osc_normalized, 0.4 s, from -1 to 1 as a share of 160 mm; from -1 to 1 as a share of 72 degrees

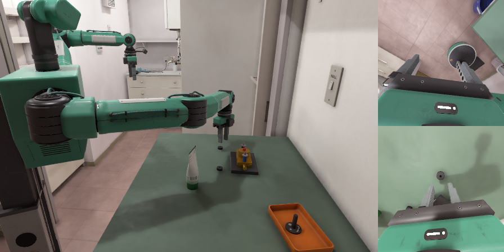R 748 -11 1068, 0 -1 -100, 92 38 -1, 35. L 419 526 1318, 0 0 -100, 0 -100 0, 110. Base. Camera 189 -931 1546, 35 86 -36, 92 -38 -1

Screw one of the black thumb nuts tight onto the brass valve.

[-0.025, 0.086, -0.124, -0.001, 0.002, 0.140, 0.36, 0.001, -0.002, 0.001, 0.000, 0.000, 0.000, -1.00, 0.000, 0.000, 0.000]
